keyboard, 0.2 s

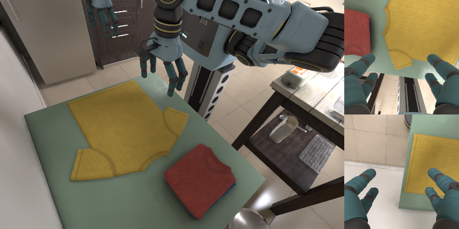R -224 328 691, 0 100 0, 72 0 -69, 83, tips 19 -49 131, 19 50 131, -19 50 131, -19 -50 131. L 13 303 382, 0 100 0, -75 0 66, 83, tips 19 49 131, 19 -51 131, -19 -51 131, -19 51 131. Base. Camera 596, 11 76 64, 99 -14 0

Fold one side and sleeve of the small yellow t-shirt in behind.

R> d6 f12 s1 q4 x21 thumb 0 7 0 index 0 -7 0 middle 0 -7 0 ring 0 7 0 L> d5 f13 w7 q6 x20 thumb 0 -6 0 index 0 6 0 middle 0 6 0 ring 0 -6 0
